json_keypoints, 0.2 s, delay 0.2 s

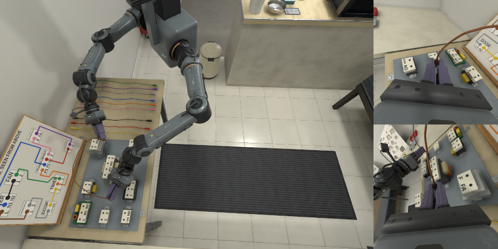R 618 323 160, 25 81 -54, 67 -54 -50, 10. L 710 590 115, 83 36 -42, 40 -92 0, 10. Base. Camera 466 846 986, -25 -36 -90, -82 58 -1
{"right": {"points": [588.4, 226.4, 224.6, 608.0, 331.5, 168.0, 628.3, 315.1, 152.7]}, "left": {"points": [610.1, 547.0, 166.1, 715.8, 576.4, 115.2, 703.7, 604.2, 115.1]}, "base": [0.0, 0.0, 0.000]}

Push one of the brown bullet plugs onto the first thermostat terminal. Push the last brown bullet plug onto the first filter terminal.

{"right": {"points": [584.6, 238.5, 222.7, 608.2, 343.0, 167.6, 621.7, 332.6, 157.2]}, "left": {"points": [614.1, 548.1, 160.2, 718.0, 582.6, 110.1, 709.9, 601.1, 110.1]}}
